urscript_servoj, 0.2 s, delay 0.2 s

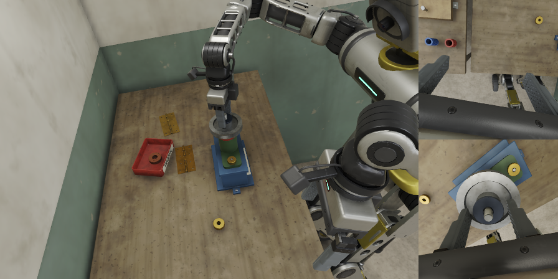R joints 111 42 -103 104 -75 88 89, 432 -168 1006, 0 0 -100, -48 -87 0, 54. L joints -12 119 40 108 -59 88 -160, 387 310 1167, 27 -7 -96, -26 -96 0, 110. Torso joints 390. Base. Camera 542 541 1648, -5 -70 -71, -97 21 -14
servoj([1.9333, 0.7326, -1.7975, 1.8151, -1.3075, 1.5288, 1.5518]) # right
rq_move(130) # right
servoj([-0.2089, 2.0809, 0.6996, 1.8923, -1.0370, 1.5311, -2.7892]) # left
rq_move(0) # left
set_torso([0.390])
set_base([0.000, 0.000, 0.0000])

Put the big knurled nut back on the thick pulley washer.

servoj([1.9675, 0.7099, -1.7619, 1.7734, -1.2651, 1.5832, 1.4985]) # right
set_base([0.000, 0.000, 0.0004])
